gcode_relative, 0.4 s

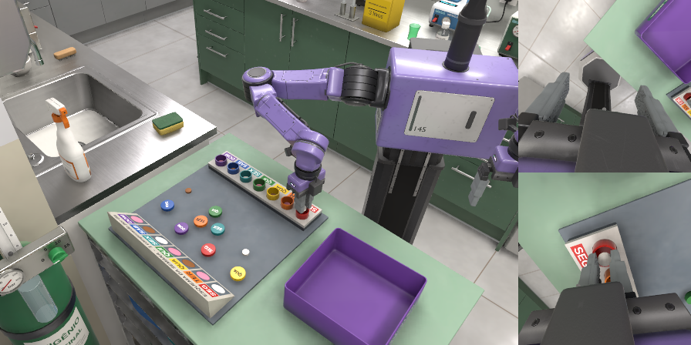R 337 -356 961, -1 0 -100, 75 -66 0, 18. L 487 45 1206, 0 0 -100, 0 -100 0, 94. Base. Camera 1192 -340 1845, -73 -12 -67, -17 98 1

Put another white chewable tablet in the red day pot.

T1 G91 G1 X-0.5 Y-0.1 Z-6.3 A0.0 B0.0 C0.0 S14.8
